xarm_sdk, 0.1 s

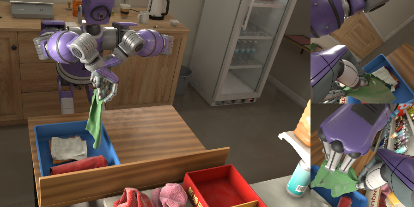R 634 -83 290, 9 -10 -99, 1 99 -10, 0, tips 15 36 126, 22 51 126, 4 51 127, -13 47 121. L 548 -80 290, 11 -11 -99, 1 99 -11, 0, tips 13 -36 125, 20 -49 125, 4 -50 126, -12 -47 122. Base. Camera 1634 -404 927, -75 41 -52, 39 91 16
right.set_servo_cartesian([634.3, -82.9, 289.9, -174.1, 4.9, -179.8])
right.set_gripper_position(0)
right.move_thumb(15.1, 35.9, 126.0)
right.move_index(21.6, 50.7, 125.7)
right.move_middle(4.1, 51.2, 126.8)
right.move_ring(-12.7, 47.1, 121.4)
left.set_servo_cartesian([548.5, -80.1, 290.2, -173.8, 6.1, 179.9])
left.set_gripper_position(0)
left.move_thumb(13.0, -35.6, 125.3)
left.move_index(20.0, -49.1, 125.1)
left.move_middle(3.5, -50.5, 126.0)
left.move_ring(-12.3, -47.0, 121.6)
base.move(0.0, 0.0, 0.0)

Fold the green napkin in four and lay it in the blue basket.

right.set_servo_cartesian([634.4, -83.6, 276.7, -174.1, 4.9, -179.8])
right.move_thumb(16.8, 58.2, 118.2)
right.move_index(20.2, 41.6, 122.1)
right.move_middle(4.6, 43.7, 123.0)
right.move_ring(-12.7, 47.5, 121.7)
left.set_servo_cartesian([548.7, -80.7, 276.7, -173.8, 6.0, 179.9])
left.move_thumb(16.7, -54.6, 119.3)
left.move_index(19.5, -38.4, 121.4)
left.move_middle(4.2, -45.2, 123.5)
left.move_ring(-12.3, -47.1, 121.5)
base.move(0.0, 0.1, 0.0)
